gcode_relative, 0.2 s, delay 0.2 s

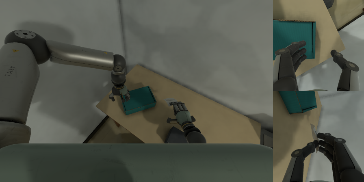R 402 -246 180, 92 10 -38, 38 4 93, 0, tips 0 -8 144, 23 6 145, 0 7 146, -23 4 146. L 469 114 148, -1 10 -99, -28 96 10, 69, tips 0 45 145, 23 -43 146, 0 -42 146, -23 -43 147. Base. Head 0 57. Camera 124 -2 775, 54 0 -84, 0 -100 0

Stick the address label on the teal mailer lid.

T1 G91 G1 X13.5 Y23.5 Z0.5 A-0.9 B0.4 C11.9 S0.0
T2 G91 G1 X0.0 Y0.0 Z0.0 A0.0 B0.0 C0.0 S69.8
